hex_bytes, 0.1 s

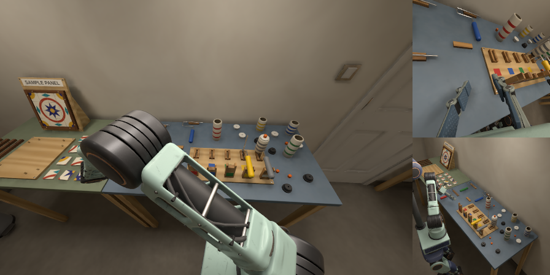R -210 579 376, 54 67 51, 80 -59 -7, 57. Base. Camera 676, 0 72 70, 100 0 0

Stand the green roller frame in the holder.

8E77308028B080C86D8CD800800800
